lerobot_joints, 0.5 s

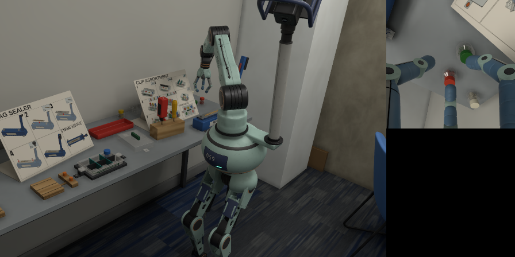R joints 127 52 76 8 55 -48, -395 -495 146, -2 -3 -100, 11 -99 3, 47, tips 0 -32 146, 27 16 147, -27 16 146. Torso joints 283. Base. Camera 1342 917 920, -69 -58 -43, -67 74 8
{"j1.pos": 127.4, "j2.pos": 51.7, "j3.pos": 76.3, "j4.pos": 7.6, "j5.pos": 54.7, "j6.pos": -48.4, "grip.pos": 33, "thumb_x.pos": 0.0, "thumb_y.pos": -32.0, "thumb_z.pos": 146.5, "index_x.pos": 27.4, "index_y.pos": 16.0, "index_z.pos": 146.7, "middle_x.pos": -27.2, "middle_y.pos": 15.6, "middle_z.pos": 146.2, "t1.pos": 283.0, "forward.pos": 0.0, "left.pos": 0.0, "turn_left.pos": 0.0}

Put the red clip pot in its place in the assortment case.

{"j1.pos": 128.9, "j2.pos": 73.8, "j3.pos": 43.1, "j4.pos": 6.2, "j5.pos": 64.6, "j6.pos": -42.2, "grip.pos": 33, "thumb_x.pos": 0.0, "thumb_y.pos": -32.7, "thumb_z.pos": 146.4, "index_x.pos": 27.3, "index_y.pos": 15.8, "index_z.pos": 146.7, "middle_x.pos": -27.9, "middle_y.pos": 16.1, "middle_z.pos": 146.2, "t1.pos": 283.0, "forward.pos": 0.2, "left.pos": 0.0, "turn_left.pos": 0.0}
